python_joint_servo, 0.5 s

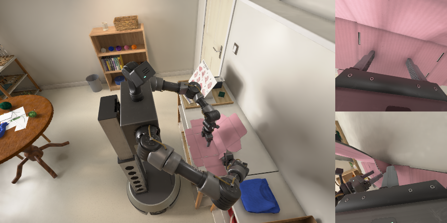R joints 73 43 -107 84 -26 18 -42, 560 -197 51, 12 68 -72, -3 -73 -69, 0. L joints 76 -4 -106 70 -71 -8 -17, 497 -7 15, 0 0 -100, -3 -100 0, 88. Torso joints 775. Base. Camera 107 -677 1127, 10 69 -72, 98 -20 -5
right.servo_j([1.271, 0.750, -1.867, 1.472, -0.458, 0.315, -0.736])
right.gripper.move(0.000)
left.servo_j([1.319, -0.074, -1.853, 1.214, -1.238, -0.143, -0.302])
left.gripper.move(0.088)
torso.move(0.775)
base.move(0.000, 0.000, 0.000)

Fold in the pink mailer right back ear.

right.servo_j([1.272, 0.730, -1.832, 1.624, -0.475, 0.169, -0.651])
left.servo_j([1.311, -0.075, -1.862, 1.205, -1.228, -0.144, -0.317])
